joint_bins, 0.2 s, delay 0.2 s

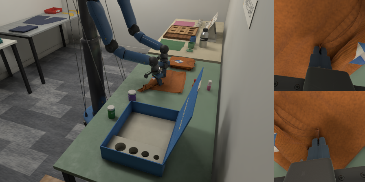R joints -12 11 67 14 -62 -42, 526 -74 22, 22 26 -94, 76 -65 0, 3. L joints -15 15 62 6 -71 -39, 518 76 19, 9 -12 -99, -79 -61 0, 2. Torso joints 801. Base. Camera 855 -1454 881, -30 78 -55, 94 35 -1

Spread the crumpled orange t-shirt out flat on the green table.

128 124 142 127 119 131 10 129 121 146 131 121 127 5 128 128 128 128
